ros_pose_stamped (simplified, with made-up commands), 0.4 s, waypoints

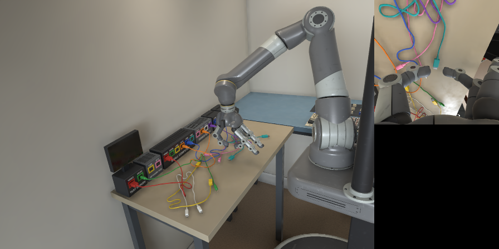R 453 42 58, -2 0 -100, -99 -11 2, 26, tips 0 -25 158, 30 125 157, 0 24 160, -30 125 157. Base. Camera -143 940 653, 63 -67 -40, -76 -64 -13
pose: {position: {x: 0.4531, y: 0.0416, z: 0.0577}, orientation: {x: 0.746, y: -0.666, z: -0.006, w: 0.008}}
gripper: {position: 0.0259}
thumb: {thumb_x: 0.0000, thumb_y: -0.0253, thumb_z: 0.1576}
index: {index_x: 0.0303, index_y: 0.1249, index_z: 0.1569}
middle: {middle_x: 0.0000, middle_y: 0.0239, middle_z: 0.1600}
ring: {ring_x: -0.0303, ring_y: 0.1251, ring_z: 0.1567}
base: {forward: 0.0000, left: 0.0000, turn_left: 0.000}

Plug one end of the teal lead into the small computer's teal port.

pose: {position: {x: 0.4502, y: 0.0420, z: 0.0368}, orientation: {x: 0.774, y: -0.633, z: -0.005, w: 0.006}}
gripper: {position: 0.0255}
thumb: {thumb_x: 0.0000, thumb_y: -0.0259, thumb_z: 0.1576}
index: {index_x: 0.0303, index_y: 0.1241, index_z: 0.1568}
middle: {middle_x: 0.0000, middle_y: 0.0240, middle_z: 0.1599}
ring: {ring_x: -0.0303, ring_y: 0.1251, ring_z: 0.1569}
base: {forward: 0.0001, left: 0.0000, turn_left: 0.000}
